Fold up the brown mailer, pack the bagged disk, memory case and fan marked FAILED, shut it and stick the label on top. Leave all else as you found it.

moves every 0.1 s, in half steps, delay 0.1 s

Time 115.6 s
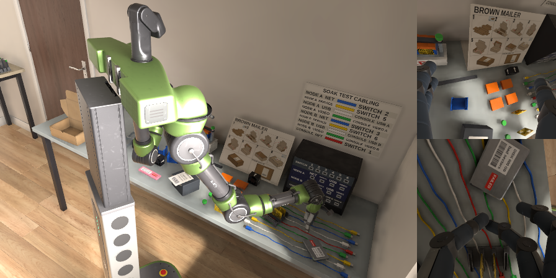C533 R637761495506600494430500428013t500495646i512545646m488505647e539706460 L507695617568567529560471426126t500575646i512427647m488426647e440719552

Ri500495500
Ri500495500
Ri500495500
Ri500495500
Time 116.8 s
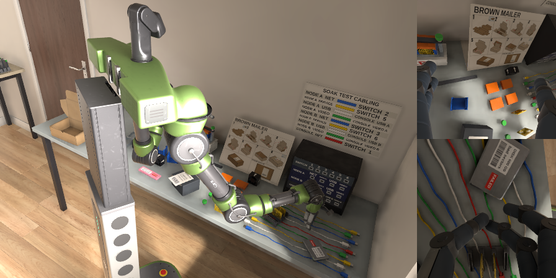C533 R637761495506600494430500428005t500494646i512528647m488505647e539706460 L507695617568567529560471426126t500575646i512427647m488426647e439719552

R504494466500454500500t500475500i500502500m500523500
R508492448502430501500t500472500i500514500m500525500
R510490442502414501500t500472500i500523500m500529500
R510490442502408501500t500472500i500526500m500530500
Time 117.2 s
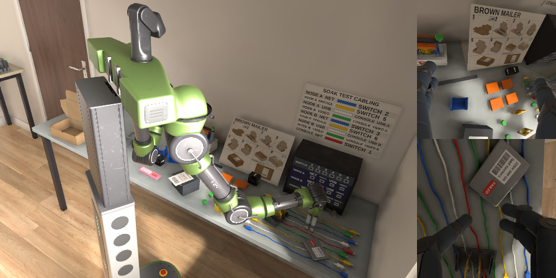C533 R638761490507600495449499414045t500468646i512531647m488528647e540706458 L507695618568567529560471426126t500575646i512427647m488426647e439719552

R509490444502404501500t500472500i500528500m500531500
R510490442502406501500t500472499i500526500m500527500
R510488440502408501500t500481499i500520499m500521499
R509488451503428499500t500487499i500513499m500513499
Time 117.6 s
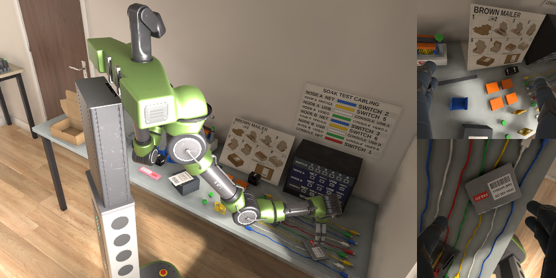C533 R639760482508600499496500400114t500433646i512565648m488565648e547701454 L507695617568567529560471426126t500575646i512427647m488426647e439719552

R506492468503454499500
Rt500498500
hold
hold
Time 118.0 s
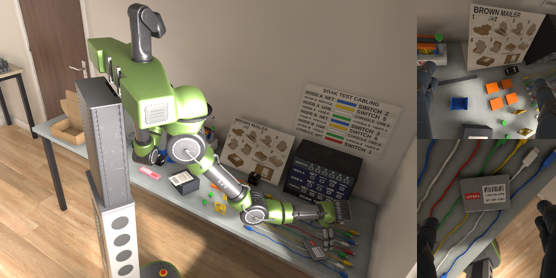C533 R641759477509600503522501403126t500425646i512574646m488574647e554697451 L507695617568567529560471426126t500575646i512427647m488426647e439719551

hold
hold
hold
R496498499
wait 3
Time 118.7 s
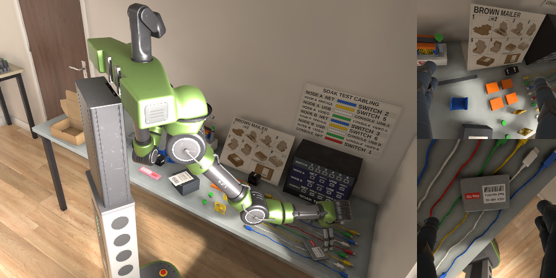C533 R640759477508600503523501403126t500425646i512574646m488574647e554697451 L507695617568567529560471426126t500575646i512427647m488426647e439719551

hold
R498504499e504504501 L498506499e501506503
R498518499e504518501 L498520499e501522503
R498538499e504536501 L498540499e500538500
R498552499e504548501 L498554499e500552500
R498556499e504554501 L498556499e500558500
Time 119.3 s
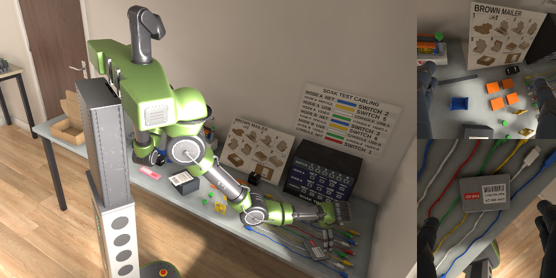C533 R640762477508600503522501403126t500425646i512574646m488574647e554701451 L507699617568567529560471426126t500575646i512427647m488426647e439723551

R498548499e504550501 L498548499e501552504
R498530499e502534501 L498530499e503536505
hold
hold
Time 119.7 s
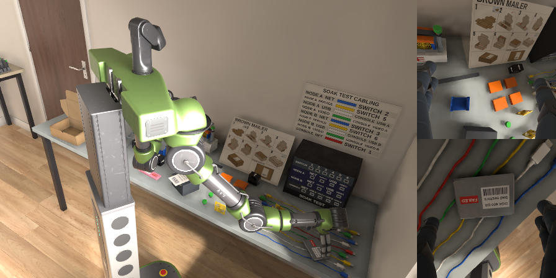C533 R640770477508600503523501403126t500425646i512574646m488574647e554708451 L507706617568567529560471426126t500575646i512427647m488426647e440730552

hold
hold
R502532501
R507562504498500499500
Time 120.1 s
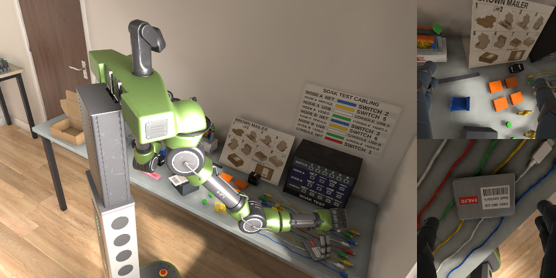C533 R641770477508600503522501403126t500425646i512574646m488574647e554708451 L507706617568567529560471426126t500575646i512427647m488426647e440730552

R505580504
R503578503
R500552500
hold
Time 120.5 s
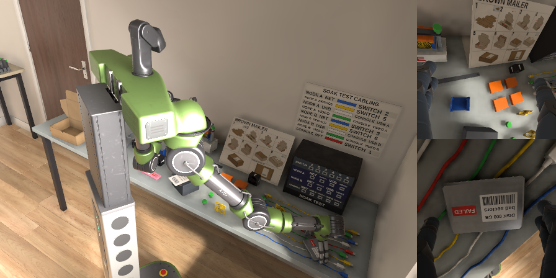C533 R642781477508600502522500403126t500425646i512574646m488574647e557705451 L507706617568567529560471426126t500575646i512427647m488426647e440730552

R498508499
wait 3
Rt500504500i500496500m500496500
Ri500495500m500495500
Rt500504500i500495500
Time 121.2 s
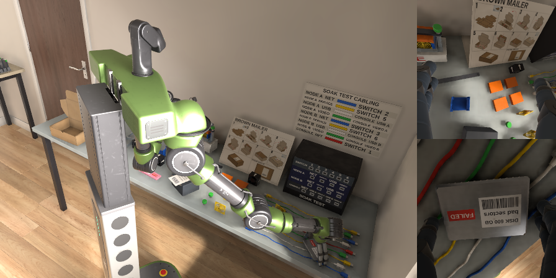C533 R642784477509600502522500403126t500428646i512571647m488571647e558704451 L507706617568567529560471426126t500575646i512427647m488426647e440730552

R496498499t500504500i500495500m500496500
Rt500504500i500495500m500496500
Rt500504500i500496500m500496500
Rt500504500i500496500m500496500
Rt500504500i500496500m500496500
Rt500499500i500496500m500496500
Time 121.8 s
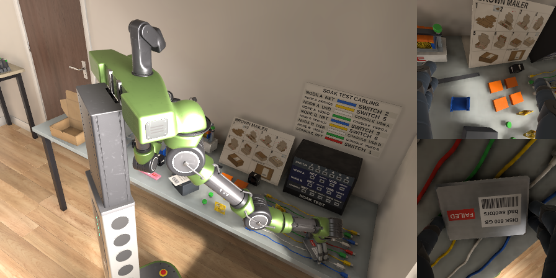C533 R641784477508600502522500403112t500434646i512563647m488564647e558704451 L507706617568567529560471426126t500575646i512427647m488426647e440730552

Ri500496500m500496500
Ri500501500m500496500
Rm500496500
Rm500496500
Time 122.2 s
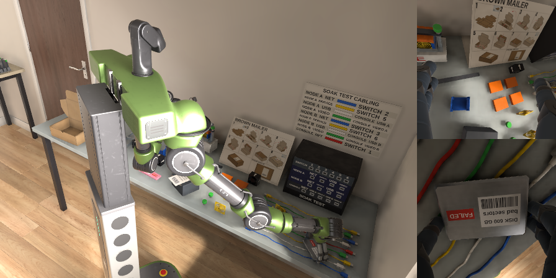C533 R641784477509600502522500403110t500433646i512561647m488560647e558704451 L507706617568567529560471426126t500575646i512427647m488426647e440730552

Rt500503500i500497500m500499500
Rt500509502i500492501m500495501
Rt500514502i500488501m500491501
Rt500514502m500489501
R498492499t500514502i500488501m500487501
R498482499t500513502
R500446500
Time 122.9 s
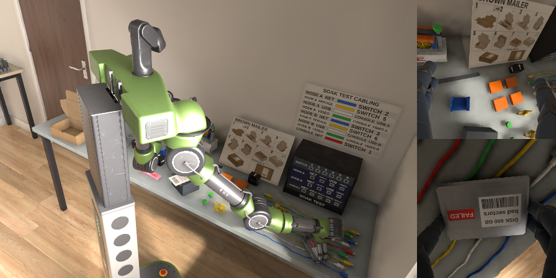C533 R641784477508600502522500403105t500437646i512559647m488559647e558704451 L507706617568567529560471426126t500575646i512427647m488426647e440730552

R500408500m500487501
R498378499
R496372499
R496402499
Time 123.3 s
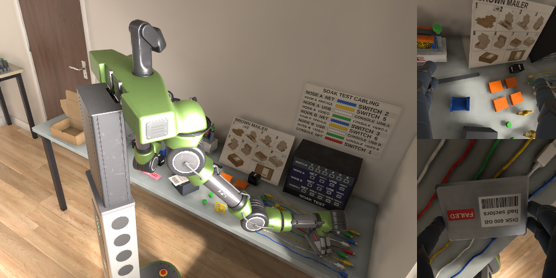C533 R642771477509600502522500403105t500437646i512559647m488559647e555706451 L507706617568567529560471426126t500575646i512427647m488426647e440730552

R496442499
R496476499499500502500
hold
hold
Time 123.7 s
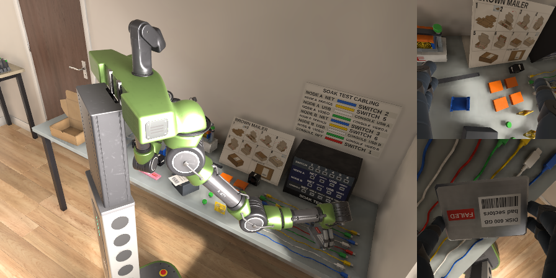C533 R642761477508600502522500403105t500437646i512559647m488559647e554707451 L507706617568567529560471426126t500575646i512427647m488426647e440730552

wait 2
R498490499e502492501 L496492499e500494500
R498476499e502478501 L496480499e501480503
R498460499e502462501 L496462499e501464503
R498442499e502450501 L496444499e503450505
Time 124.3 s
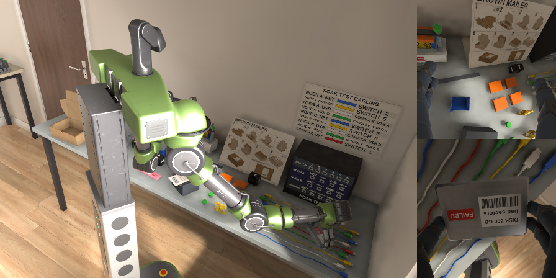C533 R642760477508600502523500403105t500437646i512559647m488559647e555705451 L507705617568567529560471426126t500575646i512427647m488426647e440728552

R497432501e502442501 L496434499e503444509
R497432501e502440501 L498434499e504442508
R497432501e502440501 L498434499e502442507
R498436499e502440501 L498438499e503442505
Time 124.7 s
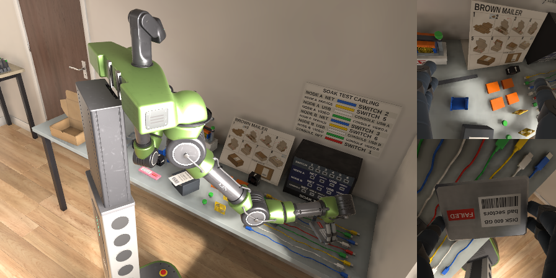C533 R642750477508600502522500403105t500437646i512559647m488559647e555696451 L507695617568567529560471426126t500575646i512427647m488426647e440719553

R498440499e502440501 L498442499e500442500
R496440499e502440501 L496442499e500442500
R496442499e502440501 L496444499e500442500
R496440499e502440501 L496442501e500442500
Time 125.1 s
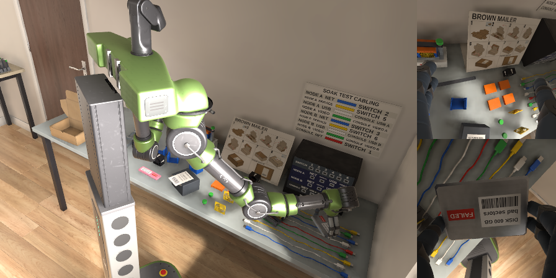C533 R642742477508600502522500403105t500437646i512559647m488559647e555689451 L507687617568567529560471426126t500575646i512427647m488426647e440713553

R498440499e502440501 L497442501e500442500
R498438499e502440501 L497442501e501442503
R498442499e502440501 L498446499e501442498
R498454499e502442501 L498456499e499444491
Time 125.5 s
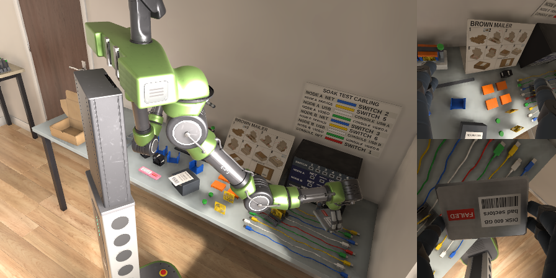C533 R642732477508600502522500403105t500437646i512559647m488559647e555678451 L507677617568567529560471426126t500575646i512427647m488426647e440702553

R498470499
L496486499
hold
hold
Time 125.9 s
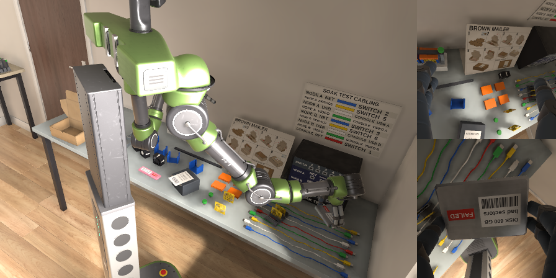C533 R642728477508600502522500403105t500437646i512559647m488559647e555673451 L507673617568567529560471426126t500575646i512427647m488426647e439697551

hold
hold
L454526498491484501500t500493500i500507500m500508500
L411556495484470505500t500488499i500511499m500512500
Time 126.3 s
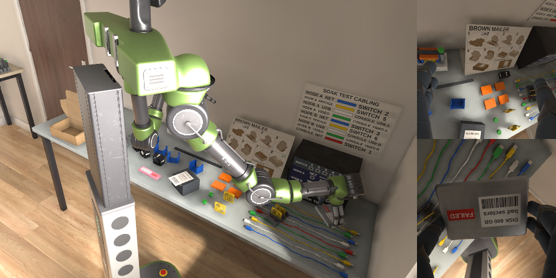C533 R642728477508600502523500403105t500437646i512559647m488559647e555673451 L507673617568567529560471426126t500575646i512427647m488426647e439697552

L374582494474452509500t500490499i500510499m500511500
L360590492468442509500t500490499i500510499m500511499
L361596490463434509500t500489500i500511500m500511500
L363600488461428511500t500488500i500512500m500511500
